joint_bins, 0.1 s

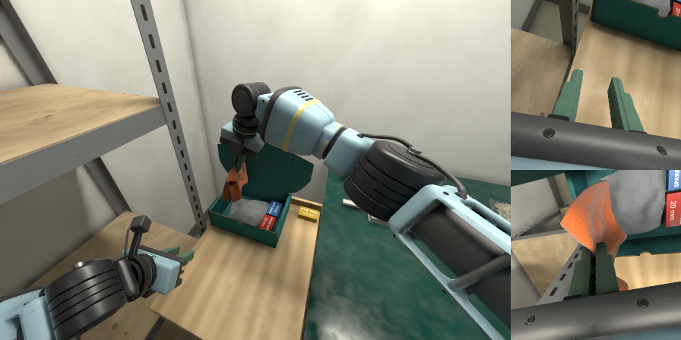R joints 120 3 -72 46 82 -89 73, 677 -19 205, 12 22 -97, -50 -83 -25, 3. L joints 67 43 -51 136 28 -81 45, 480 129 101, 65 -30 -70, -42 -91 0, 30. Torso joints 358. Base. Head -8 36. Camera 218 -12 525, 80 -11 -59, -14 -99 0

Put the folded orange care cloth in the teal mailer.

127 127 128 127 127 131 127 1 128 128 128 128 128 128 128 69 128 128 128 128 128 128
